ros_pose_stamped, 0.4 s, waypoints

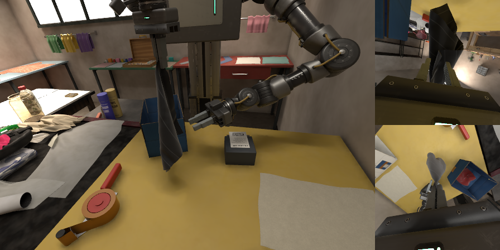R 497 -35 1254, 0 0 -100, -42 -91 0, 2. L 443 29 1026, 49 -84 -24, 86 51 0, 34. Base. Camera 957 141 1366, -81 -22 -54, -20 98 -8
right_pose: {position: {x: 0.4971, y: -0.0352, z: 1.2536}, orientation: {x: -0.976, y: 0.216, z: -0.001, w: 0.000}}
right_gripper: {position: 0.0019}
left_pose: {position: {x: 0.4427, y: 0.0294, z: 1.0262}, orientation: {x: 0.391, y: 0.682, z: -0.307, w: 0.536}}
left_gripper: {position: 0.0344}
base: {forward: 0.0000, left: 0.0000, turn_left: 0.000}

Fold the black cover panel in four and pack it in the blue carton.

right_pose: {position: {x: 0.4974, y: -0.0351, z: 1.2534}, orientation: {x: -0.976, y: 0.217, z: 0.000, w: 0.000}}
right_gripper: {position: 0.0002}
left_pose: {position: {x: 0.4694, y: 0.0019, z: 1.0222}, orientation: {x: 0.390, y: 0.683, z: -0.307, w: 0.536}}
